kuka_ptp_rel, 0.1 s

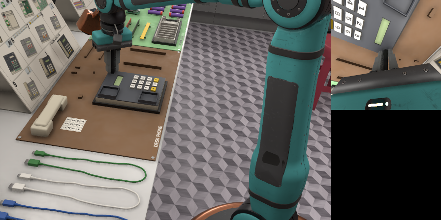R joints 15 2 109 0 68 19, 639 -155 43, 0 0 -100, 56 83 0, 14. Camera 49 745 635, 33 -75 -57, -89 -45 8

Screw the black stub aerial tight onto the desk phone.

PTP_REL {A1 -0.04, A2 -0.02, A3 0.03, A4 -0.16, A5 -0.07, A6 12.27}
GRIP(10.5)
